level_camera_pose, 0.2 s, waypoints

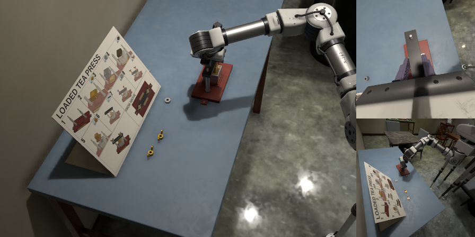R 69 1000 1075, 20 80 56, 94 -1 -33, 32. Base. Camera 1127, -4 78 62, 100 6 0
R517750519520580556594499467032 B500500500

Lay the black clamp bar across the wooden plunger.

R517752518520580556594500467000
